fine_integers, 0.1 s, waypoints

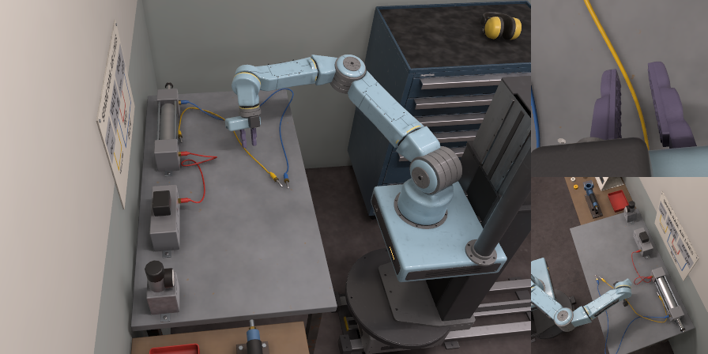R 575 -219 72, -4 41 -91, 96 26 8, 22. Camera 693 922 1143, -10 -67 -73, -99 12 2
57458,-21898,7151,-16986,-22535,-4490,2152

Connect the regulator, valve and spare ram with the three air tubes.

54421,-18708,7151,-13681,-23084,-3635,2151
